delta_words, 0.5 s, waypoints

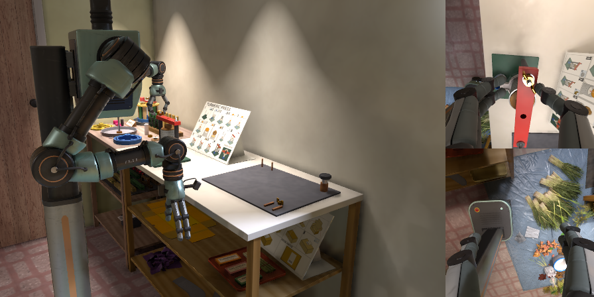R -138 528 1039, 3 100 -5, 43 -6 -90, 126, tips 0 -75 146, 12 74 147, -12 74 147. L -345 362 2039, 0 100 1, 81 0 58, 47, tips 0 33 146, 12 -31 147, -12 -31 147. Base. Camera 1426, 0 27 96, 100 -1 0

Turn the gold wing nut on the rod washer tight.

R right 0 tipaway 0t500500500i500500500m500500500 L right 6 away 7 tipnear 1 cw 7 close 1t500498500i500499500m500500500 B500500500
